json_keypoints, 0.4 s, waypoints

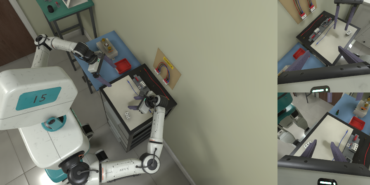R 473 -28 71, -26 51 -82, 89 45 0, 62. L 441 174 140, 42 -39 -82, -69 -73 0, 128. Base. Camera 191 -350 1128, 30 31 -90, 83 -56 8
{"right": {"points": [504.0, -89.8, 169.3, 436.3, -46.8, 71.0, 509.8, -9.7, 71.1]}, "left": {"points": [391.0, 221.7, 238.6, 390.5, 120.6, 140.4, 491.9, 228.4, 140.4]}, "base": [0.0, 0.0, 0.000]}

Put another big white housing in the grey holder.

{"right": {"points": [501.2, -92.7, 168.7, 421.3, -83.2, 70.5, 471.9, -18.1, 70.3]}, "left": {"points": [391.0, 221.7, 238.6, 390.5, 120.5, 140.5, 491.9, 228.3, 140.4]}, "base": [-0.1, 0.0, 0.000]}
